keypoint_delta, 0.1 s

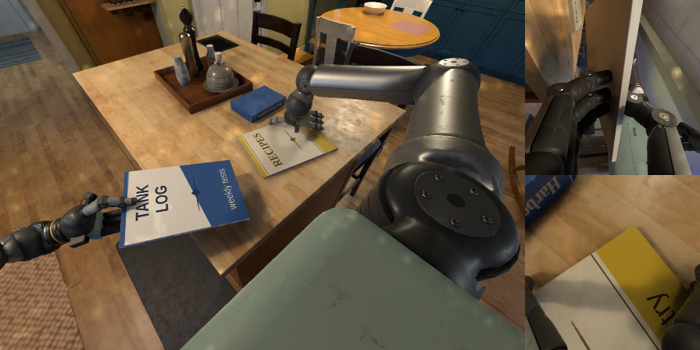R 136 532 700, 12 77 63, 99 -8 -10, 126, tips 0 -100 127, 23 99 131, 0 99 131, -23 100 130. L -306 436 261, 93 -13 34, -13 -99 -4, 3, tips 0 12 145, 23 -9 145, 0 -8 145, -23 -8 145. Camera 541, 0 78 63, 100 0 0

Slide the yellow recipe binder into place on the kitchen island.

R473500489493500497494502505t500501500i500500500m500500500r500499500 L501501501500502499499493499t500472483i500512496m500512495r500512495
